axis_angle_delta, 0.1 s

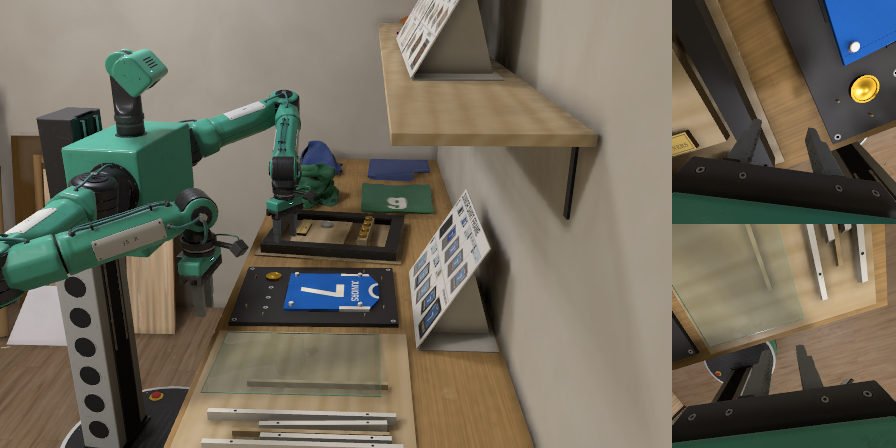R 406 -443 201, 0 1 -100, -1 -100 -1, 30. L 401 213 92, -1 -1 -100, -47 -88 1, 56. Base. Camera 884 -1543 831, -17 92 -36, 98 18 -1

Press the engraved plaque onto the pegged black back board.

right position: 0.0 0.0 0.0; rotation: -0.99 0.07 0.13 0.1
left position: 0.0 2.9 -0.1; rotation: 0.03 -0.07 -1.00 9.0
base: 0.0 0.0 0.0
